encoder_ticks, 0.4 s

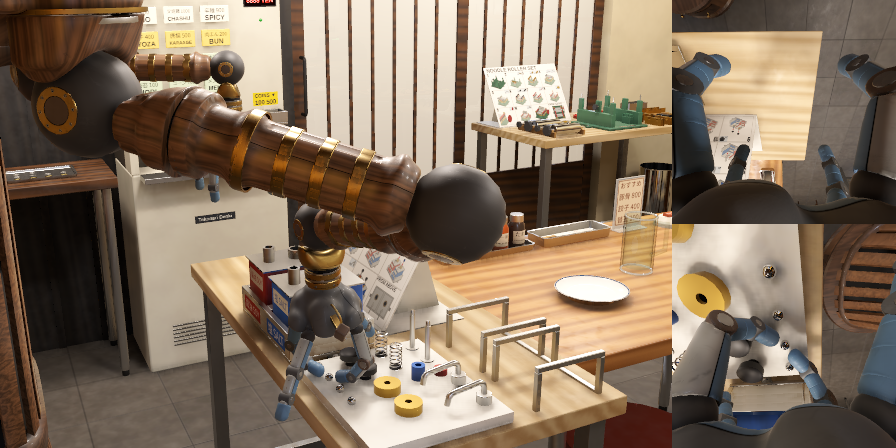R joints 43 78 -120 131 56 -74 -30, 448 -100 5, 6 5 -100, -58 82 0, 24, tips 0 -22 163, 146 0 157, 0 22 163, -146 0 157. L joints 93 87 -93 115 86 -88 -24, 498 570 194, 1 -1 -100, -70 71 -1, 176, tips 0 98 179, 97 0 179, 0 -98 179, -98 0 179. Torso joints 322. Base. Camera -26 -1191 639, 39 87 -29, 91 -42 -2
2541,2935,680,3534,2689,1208,1709,24,0,-22,163,146,0,157,0,22,163,-146,0,157,3111,3037,988,3361,3030,1051,1780,176,0,98,179,97,0,179,0,-98,179,-98,0,179,322,0,0,2048

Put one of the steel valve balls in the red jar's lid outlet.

2541,2930,674,3530,2680,1211,1709,18,0,-18,162,145,0,157,0,16,162,-146,0,157,3111,3037,987,3361,3030,1051,1780,176,0,98,179,98,0,179,1,-98,179,-98,1,179,322,0,0,2048
